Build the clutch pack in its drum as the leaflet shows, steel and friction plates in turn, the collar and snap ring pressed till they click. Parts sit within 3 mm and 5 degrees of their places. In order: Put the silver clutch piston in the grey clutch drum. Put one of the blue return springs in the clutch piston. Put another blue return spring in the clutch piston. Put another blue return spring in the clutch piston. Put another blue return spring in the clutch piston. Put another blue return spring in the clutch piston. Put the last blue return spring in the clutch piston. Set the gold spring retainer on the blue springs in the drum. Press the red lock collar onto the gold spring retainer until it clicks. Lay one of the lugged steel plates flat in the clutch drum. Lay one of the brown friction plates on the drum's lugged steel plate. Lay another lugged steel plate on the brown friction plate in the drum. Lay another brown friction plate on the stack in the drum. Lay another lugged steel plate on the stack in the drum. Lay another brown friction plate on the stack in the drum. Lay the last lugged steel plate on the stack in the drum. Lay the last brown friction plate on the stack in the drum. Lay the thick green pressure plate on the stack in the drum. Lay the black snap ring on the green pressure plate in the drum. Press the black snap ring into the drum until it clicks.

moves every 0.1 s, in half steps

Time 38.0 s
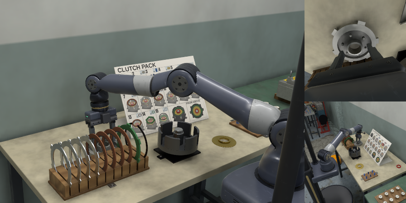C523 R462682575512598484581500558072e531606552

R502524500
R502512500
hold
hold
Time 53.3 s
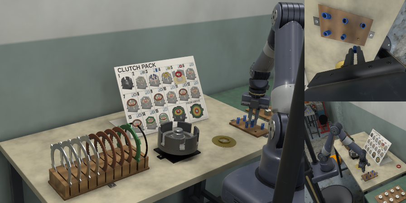C523 R611675620500600500592500462012e612553564

R407464457
R405466458
R403464458
R405464458
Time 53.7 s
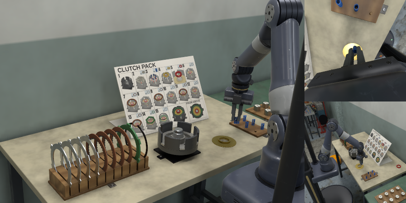C523 R591668611501600500592499462012e604549554

R408466459
R406466460
R406466460
R403468458500500502500
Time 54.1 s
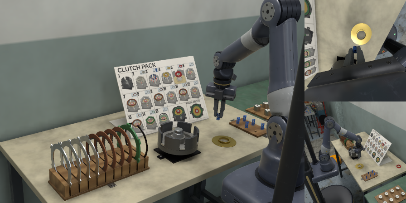C523 R571660602501600500592499462012e599546546

R403474458
R403482458
R403488458
R404498460
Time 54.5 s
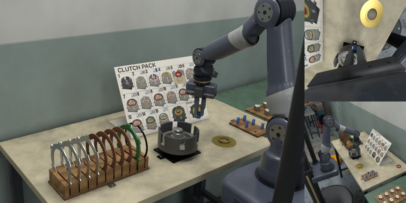C523 R550656593501600500592500462012e592546542

R410512463
R441542476
R474566488
R493564497
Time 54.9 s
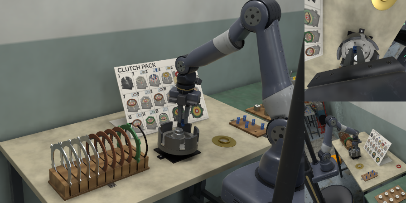C523 R536664588501600500592499462012e583550545

R500546500
R502522500
hold
hold
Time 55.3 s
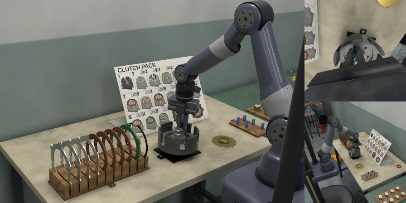C523 R536670588500600500592500462012e580552548

hold
hold
R504498501
hold
hold
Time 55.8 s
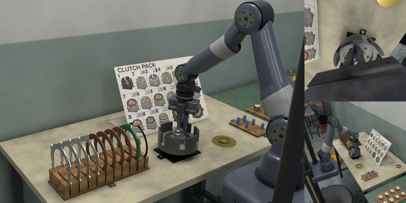C523 R536670588500600500592500462012e580552548

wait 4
R502500500
R502502498
R500504498
R500506498
R502508500
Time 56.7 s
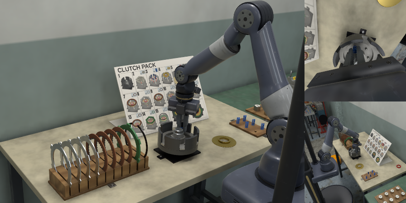C523 R536671587500600500592500462012e580552548

R502508500
R502508500
R502508500
R502506500
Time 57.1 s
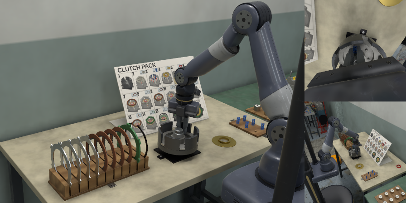C523 R536673588500600500592500462012e579553549

hold
R502500500
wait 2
R502500500500500500510
R502500500500500500509
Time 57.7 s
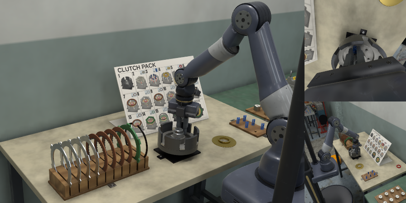C523 R536674588500600500592500462017e579553549

hold
hold
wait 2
R502482500500500500505
R504462501
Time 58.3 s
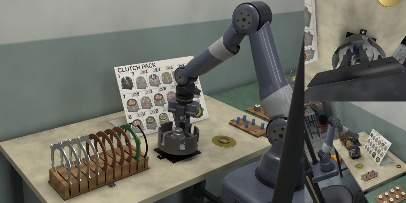C523 R536671588500600500592500462026e579553548

R517440507
R535430516
R564452529
R588482541
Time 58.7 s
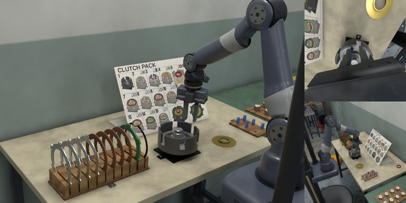C523 R546660592500600500592500462026e588548544

R601502545
R601508545
R601512545
R599512546
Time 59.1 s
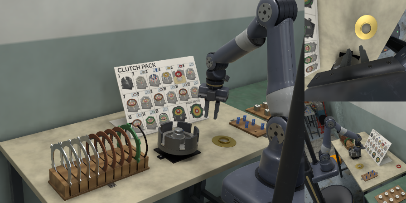C523 R568662602500600500592500462026e596547547

R599514546
R602516547
R601516545
R599516546
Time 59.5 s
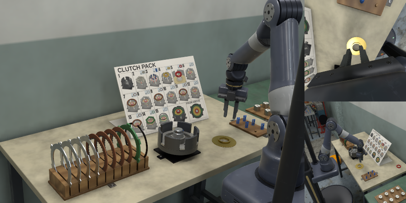C523 R589665612499600500592500462026e603548552

R602518547
R602516547
R602516547
R597516546
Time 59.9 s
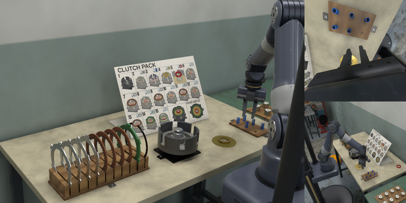C523 R611669622499600500592501462026e611551560

R595520544
R590522541
R566524529
R540524517
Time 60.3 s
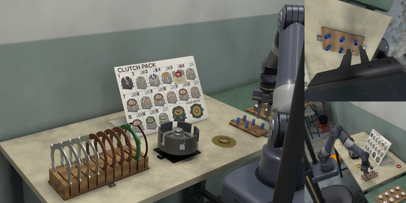C523 R627674630499600500592501462026e619556569

R516514507
R505504503
hold
hold
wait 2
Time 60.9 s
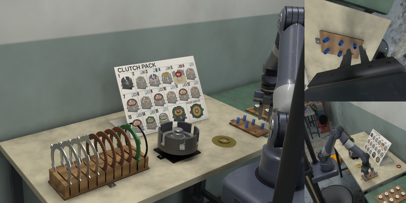C523 R629675631500600500592500462026e620558570

R498498498
R497498496
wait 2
R500500500
hold
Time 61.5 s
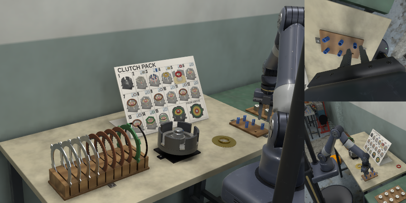C523 R628675630500600500592500462026e620558570

R500504500
R500512498
R500520498
R500528498
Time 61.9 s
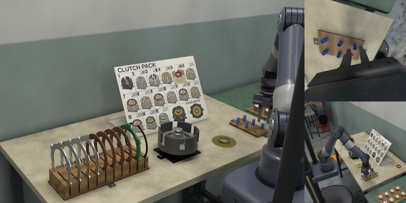C523 R628678630500600500592500462026e620559572

R500528500
R500522500
R500514500
hold
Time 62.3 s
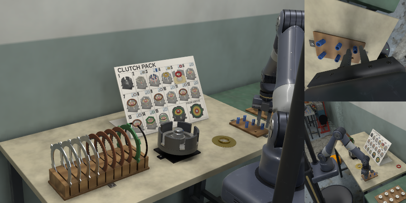C523 R628683631500600500592500462026e620561575

R500500498
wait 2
R500498500500500500474
hold
R500500498
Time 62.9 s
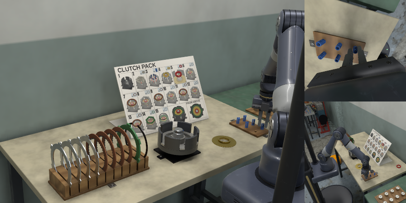C523 R628683631500600500592500462014e620561575

R500500498
hold
hold
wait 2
R498484498
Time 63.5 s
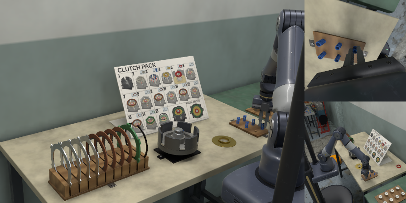C523 R628683630500600500592500462012e620561575

R491468493
R463460476
R434462457
R416466448
